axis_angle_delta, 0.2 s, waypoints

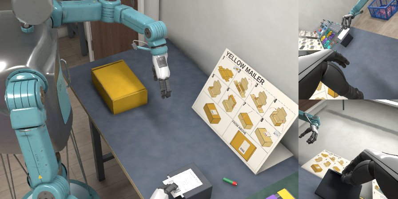R 474 -360 78, 58 69 -43, 44 18 88, 3, tips 15 38 125, 21 53 126, 4 58 126. L 502 51 182, 1 14 -99, -22 96 14, 82, tips 15 2 125, 21 -95 125, 5 -96 126. Base. Camera 302 -1174 1214, 10 74 -66, 99 -13 0

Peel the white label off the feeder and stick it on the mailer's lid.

right position: 0.0 0.1 0.3; gripper: 0.0; thumb: 0.0 0.6 -0.2; index: 0.0 -0.8 -0.2; middle: 0.1 -0.2 -0.1
left position: 0.2 0.6 0.0; rotation: 0.00 0.00 1.00 0.5; gripper: 8.2; thumb: 0.0 0.0 0.0; index: 0.0 0.0 0.0; middle: 0.0 -0.1 0.0
base: 0.0 0.0 0.0
